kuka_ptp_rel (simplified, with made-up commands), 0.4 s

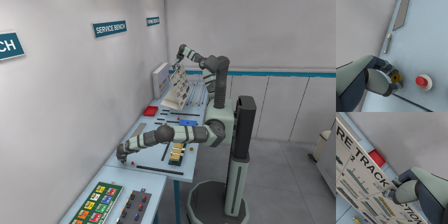R joints 165 21 -15 52 56 -82 -81, 419 -482 386, -25 0 -97, 97 0 -25, 0, tips 13 32 104, 18 42 105, 4 43 106, -10 42 102. L joints 120 37 23 74 5 -30 -70, 619 291 17, 0 0 -100, -76 65 0, 17, tips 13 -24 104, 20 -54 106, 5 -53 105, -9 -35 47. Torso joints 669. Base. Camera 75 1046 842, 25 -84 -48, -97 -26 -6

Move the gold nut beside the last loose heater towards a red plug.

R: PTP_REL {A1 0.08, A2 0.01, A3 -0.01, A4 0.07, A5 0.03, A6 0.03, A7 -0.04}
L: PTP_REL {A1 -0.24, A2 0.08, A3 -0.05, A4 0.19, A5 -0.20, A6 0.36, A7 -0.08}
L: GRIP(2.6)
